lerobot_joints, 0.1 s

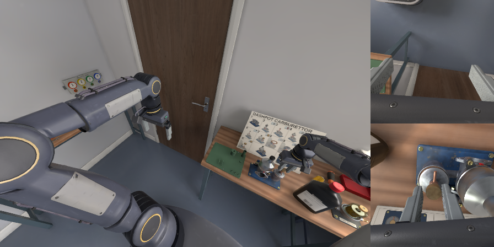R joints 15 44 13 76 -33 64 4, 561 -294 119, 0 0 -100, -10 99 0, 26. L joints -7 -7 -8 102 -21 86 1, 330 314 339, 0 0 -100, 0 100 0, 110. Torso joints 525. Base. Camera 46 37 742, 66 32 -68, 44 -90 0
{"right_j1.pos": 15.2, "right_j2.pos": 43.7, "right_j3.pos": 13.4, "right_j4.pos": 75.8, "right_j5.pos": -33.0, "right_j6.pos": 63.5, "right_j7.pos": 4.0, "right_grip.pos": 24, "left_j1.pos": -7.1, "left_j2.pos": -7.2, "left_j3.pos": -7.5, "left_j4.pos": 101.8, "left_j5.pos": -21.1, "left_j6.pos": 85.6, "left_j7.pos": 1.3, "left_grip.pos": 100, "t1.pos": 525.1, "forward.pos": 0.0, "left.pos": 0.0, "turn_left.pos": 0.0}

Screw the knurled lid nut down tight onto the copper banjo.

{"right_j1.pos": 14.1, "right_j2.pos": 44.8, "right_j3.pos": 13.2, "right_j4.pos": 74.2, "right_j5.pos": -33.1, "right_j6.pos": 63.9, "right_j7.pos": 4.7, "right_grip.pos": 24, "left_j1.pos": -7.1, "left_j2.pos": -7.3, "left_j3.pos": -7.5, "left_j4.pos": 101.8, "left_j5.pos": -21.1, "left_j6.pos": 85.6, "left_j7.pos": 1.3, "left_grip.pos": 100, "t1.pos": 525.2, "forward.pos": 0.0, "left.pos": -0.1, "turn_left.pos": 0.0}
